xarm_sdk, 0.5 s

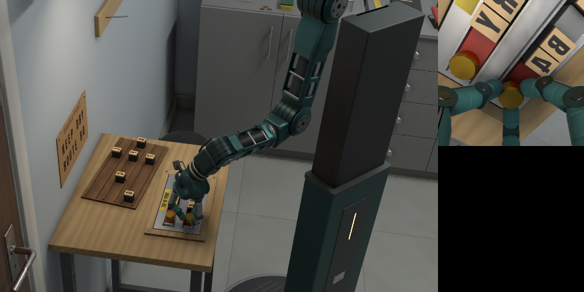R 106 367 39, 0 0 -100, -61 -79 0, 21, tips 0 -19 152, 17 10 151, -16 9 152. Base. Camera -946 1174 1239, 62 -53 -58, -61 -79 7
arm.set_servo_cartesian([106.2, 366.7, 38.6, -179.9, -0.2, -37.8])
arm.set_gripper_position(123)
arm.move_thumb(0.0, -18.8, 151.5)
arm.move_index(17.0, 9.8, 151.3)
arm.move_middle(-16.2, 9.3, 151.8)
base.move(0.0, 0.0, 0.0)

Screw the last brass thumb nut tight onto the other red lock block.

arm.set_servo_cartesian([106.5, 367.4, 38.0, -180.1, 0.2, -97.6])
arm.set_gripper_position(35)
arm.move_thumb(0.0, -11.9, 148.7)
arm.move_index(8.8, 5.7, 147.1)
arm.move_middle(-5.9, 4.2, 146.7)
